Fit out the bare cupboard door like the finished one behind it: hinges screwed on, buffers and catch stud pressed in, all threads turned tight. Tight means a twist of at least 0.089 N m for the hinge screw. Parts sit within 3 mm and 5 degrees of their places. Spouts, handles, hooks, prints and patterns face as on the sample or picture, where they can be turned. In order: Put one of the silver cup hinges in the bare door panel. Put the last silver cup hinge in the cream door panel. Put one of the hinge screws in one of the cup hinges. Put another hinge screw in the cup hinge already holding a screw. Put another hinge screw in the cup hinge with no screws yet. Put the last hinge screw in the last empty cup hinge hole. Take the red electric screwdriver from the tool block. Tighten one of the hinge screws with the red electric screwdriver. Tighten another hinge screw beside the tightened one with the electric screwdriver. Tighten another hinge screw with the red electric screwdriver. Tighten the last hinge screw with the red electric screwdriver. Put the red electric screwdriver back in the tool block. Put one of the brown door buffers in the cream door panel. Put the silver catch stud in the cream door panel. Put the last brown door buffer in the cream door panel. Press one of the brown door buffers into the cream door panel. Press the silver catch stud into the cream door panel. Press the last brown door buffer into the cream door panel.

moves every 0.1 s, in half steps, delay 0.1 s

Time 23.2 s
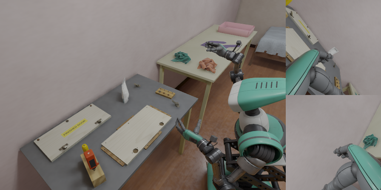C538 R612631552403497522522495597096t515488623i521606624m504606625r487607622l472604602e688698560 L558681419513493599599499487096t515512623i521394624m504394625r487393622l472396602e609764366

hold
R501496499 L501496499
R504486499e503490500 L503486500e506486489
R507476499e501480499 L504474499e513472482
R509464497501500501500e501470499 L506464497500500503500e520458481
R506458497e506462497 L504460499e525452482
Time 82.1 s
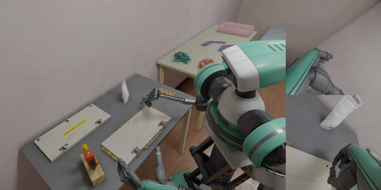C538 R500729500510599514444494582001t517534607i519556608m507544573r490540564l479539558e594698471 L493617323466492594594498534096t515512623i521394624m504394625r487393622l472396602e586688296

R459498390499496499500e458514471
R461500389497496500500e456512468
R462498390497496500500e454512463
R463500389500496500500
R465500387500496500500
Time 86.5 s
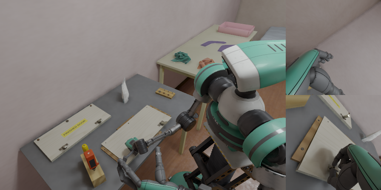C538 R477739409509599515435494576001t517534607i519556608m507544573r490540564l479539558e559698432 L493617323466492594594498534096t515512623i521394624m504394625r487393622l472396602e586688296

R500504500
hold
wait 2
R501500499
R501502499
hold
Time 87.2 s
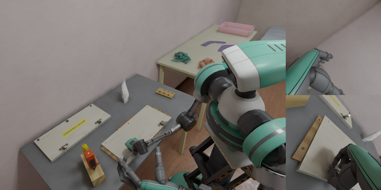C538 R477740409508599515435494576001t517534607i519556608m507544573r490540564l479539558e559698432 L493617323466492594594498534096t515512623i521394624m504394625r487393622l472396602e586688296

hold
hold
R500502500
hold
hold
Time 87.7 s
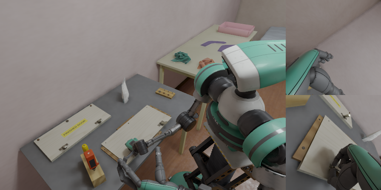C538 R477740409508599515435494576001t517534607i519556608m507544573r490540564l479539558e559698432 L493617323466492594594498534096t515512623i521394624m504394625r487393622l472396602e586688296

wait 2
Ri500499500
Rt500499500i500501500
Rt500498500i500502500
Rt500497501i500503500
Rt500496500i499503500
Ri499506500m500500501r500500501l500500501
hold
Rt501500500
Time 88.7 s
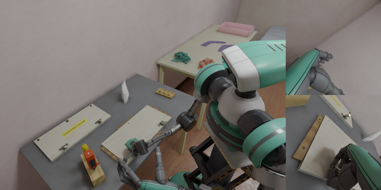C538 R477740409509599515435494576008t517530607i518561608m507544573r490540565l478539559e559698432 L493617323466492594594498534096t515512623i521394624m504394625r487393622l472396602e586688296

Rr500500501
Rt500501500m500500501
hold
R500494500
R500486500
R500478500
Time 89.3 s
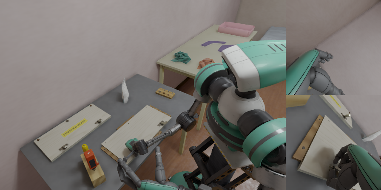C538 R477739409508599515435494576008t517531607i518564608m507544574r490540566l478539559e559698432 L493617323466492594594498534096t515512623i521394624m504394625r487393622l472396602e586688296

R501474501
R504466516
R507458540500502500500
R511460570500504500500
R516472595500504500500
